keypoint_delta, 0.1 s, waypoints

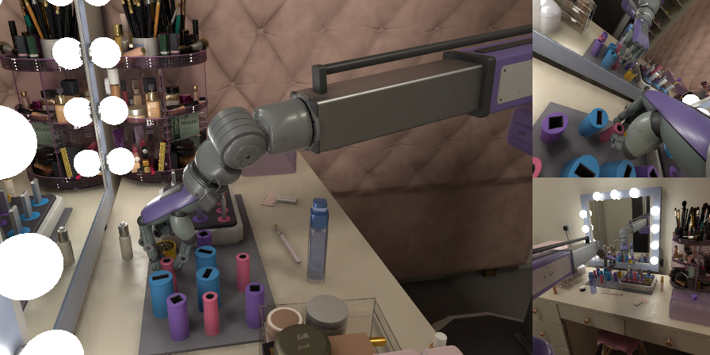R -151 380 556, 0 100 0, -99 0 17, 14, tips 15 33 122, 24 63 123, 6 61 123, -8 31 76, -18 31 68. Camera 447, 0 40 92, 100 0 0

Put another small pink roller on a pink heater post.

R500492501487501503514501499t501511497i499493499m500494498r500499496l502499496
